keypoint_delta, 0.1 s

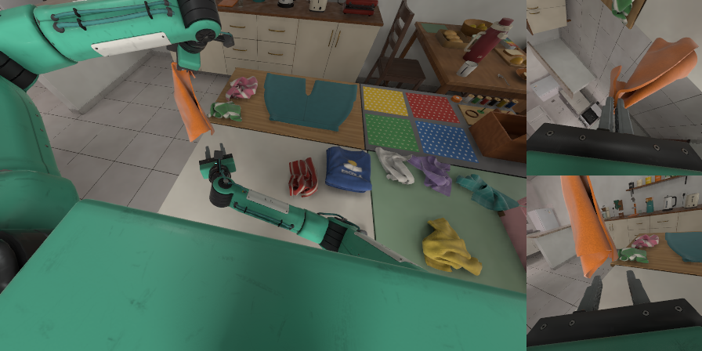R -179 503 429, -29 16 94, 96 0 29, 41. L -240 263 546, -56 67 48, 3 60 -80, 4. Base. Head 12 58. Camera 1501, 0 85 53, 100 0 0

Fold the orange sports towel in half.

R487503507511495507512495501 L501500500500497504500503497 B500500500
